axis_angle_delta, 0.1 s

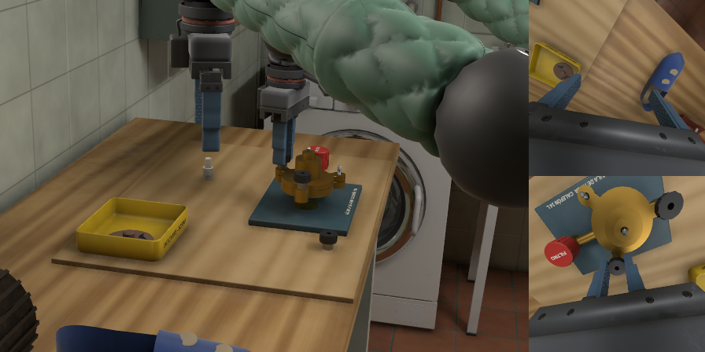R 606 -402 97, 0 0 -100, 51 86 0, 25. L 764 -57 247, 0 0 -100, 0 100 0, 110. Camera 854 987 553, -15 -93 -33, -99 14 4

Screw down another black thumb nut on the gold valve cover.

right position: 0.0 0.1 0.0; rotation: 0.00 0.00 -1.00 30.0; gripper: 1.5
left position: 0.0 0.0 0.0
